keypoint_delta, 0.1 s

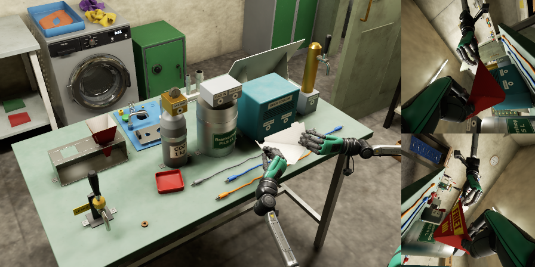R 373 925 1126, -79 6 61, -59 -32 -74, 0, tips 16 38 124, 22 49 125, 5 48 123, -12 47 121, -27 49 109. L 228 914 1038, -32 5 95, -86 39 -31, 0, tips 16 -40 124, 23 -52 126, 4 -50 123, -12 -47 121, -27 -49 109. Base. Camera 1083, 0 62 79, 100 1 0

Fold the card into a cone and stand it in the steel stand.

R493492496497501497497507495t502521491i499491496m500498499r500499499l500500500 L493497499509496503511500502t500481492i496515493m500501499r500501500l500500500
